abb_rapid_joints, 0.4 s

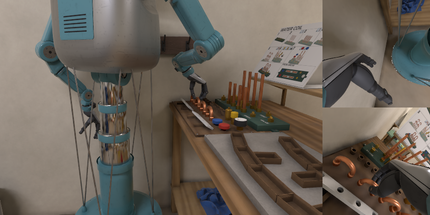R joints 28 30 -64 93 1 -91 109, 411 -233 828, 0 1 -100, 61 -79 -1, 17, tips 15 31 124, 21 62 125, 4 64 125. L joints -26 15 -15 74 5 -37 17, 71 255 622, -52 0 -85, -85 0 52, 96, tips 15 12 123, 21 -106 124, 4 -106 125. Torso joints 438. Base. Camera -720 -690 1078, 83 50 -25, 52 -85 0
T_ROB_R: MoveAbsJ [27.7,30.1,-63.5,92.9,1.3,-91.2,109.3], vmax, fine, tool0;
T_ROB_R: g_MoveTo 16.8;
T_ROB_R: Set_thumb [15.2,31.0,123.8];
T_ROB_R: Set_index [21.1,62.0,125.2];
T_ROB_R: Set_middle [4.1,63.6,125.1];
T_ROB_L: MoveAbsJ [-26.0,14.6,-15.2,73.9,5.0,-37.2,16.7], vmax, fine, tool0;
T_ROB_L: g_MoveTo 96.0;
T_ROB_L: Set_thumb [15.1,12.0,123.1];
T_ROB_L: Set_index [21.2,-105.7,124.2];
T_ROB_L: Set_middle [4.1,-106.2,125.3];
Set_torso [438.0];
Set_base [0.0,0.0,0.0];

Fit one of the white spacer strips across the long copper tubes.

T_ROB_R: MoveAbsJ [27.6,30.3,-63.5,93.0,1.3,-91.1,109.3], vmax, fine, tool0;
T_ROB_R: g_MoveTo 7.2;
T_ROB_R: Set_thumb [15.1,36.2,124.3];
T_ROB_R: Set_index [21.2,56.7,125.4];
T_ROB_R: Set_middle [4.1,56.4,125.3];
Set_base [-0.2,0.0,0.0];
